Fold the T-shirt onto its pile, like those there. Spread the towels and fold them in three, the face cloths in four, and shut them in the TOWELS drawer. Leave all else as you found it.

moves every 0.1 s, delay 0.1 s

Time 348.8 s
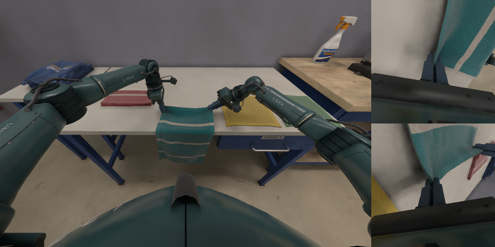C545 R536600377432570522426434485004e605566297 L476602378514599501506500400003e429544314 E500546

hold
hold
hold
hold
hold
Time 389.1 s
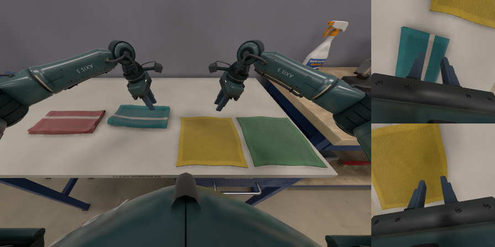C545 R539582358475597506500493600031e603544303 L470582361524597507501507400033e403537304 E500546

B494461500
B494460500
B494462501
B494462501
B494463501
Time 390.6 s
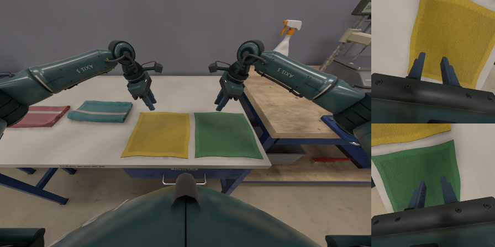C545 R539582358475597506500493600031e604544303 L470581361524597507501507400033e404537303 E500546

B498485501
B498488501
B499491500
B499494500
hold
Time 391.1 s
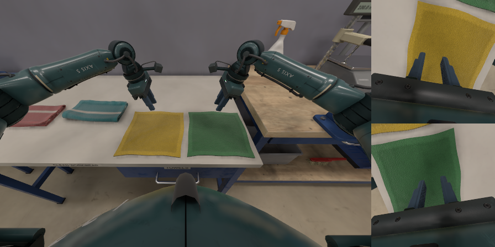C545 R539582358475597506500493600031e605544303 L470581361524597507501507400033e405537303 E500546

hold
R499500500 L499500500
R494502502 L496502502
R488505505499500499500 L492505504499500501500
R481508508 L486508507
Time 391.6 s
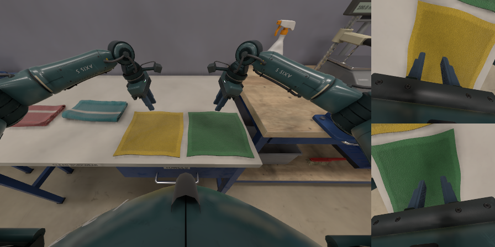C545 R538582359475597506500494600031e604544304 L469582361524597507501507400033e405538303 E500546

R475509510499501499500 L482510510499501501497
R470511512499501498500 L478511512499501502500
R467512514499501498500 L477512512498501502500
R466513514498501498500 L476513512498501502500
R467512514 L476513512498501502500
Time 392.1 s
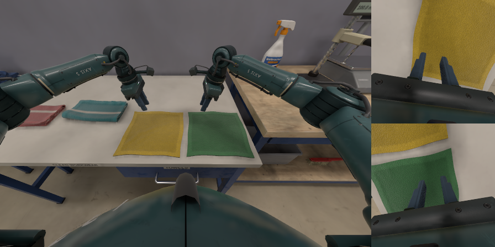C545 R523588365479598504501496600031e590545311 L458588367521598504499504400030e404539303 E500546

R466512514499501499500 L476513513
R467513514499501498500 L477513513499500502500
R468512513499501498500 L477512512498500502500
R472510511499500499500 L480510510
R479508509499500499500 L485508508499501501500
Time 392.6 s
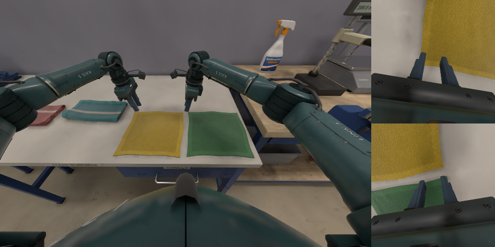C545 R506594372482598501502500600031e568545316 L446594373519598500498500400030e406542304 E500546

R485505506 L490505505
R492503504 L494503503500500501500
hold
L500500500
hold
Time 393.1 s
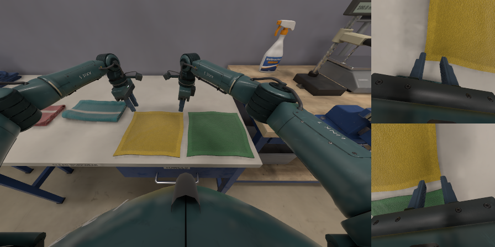C545 R500596375483599500502500600031e556545316 L442596375518598499498500400030e407543305 E500546

hold
hold
R500503500 L499503501
R500507500 L499507501
R499511500500501500500 L499511501
R499514500 L498513501
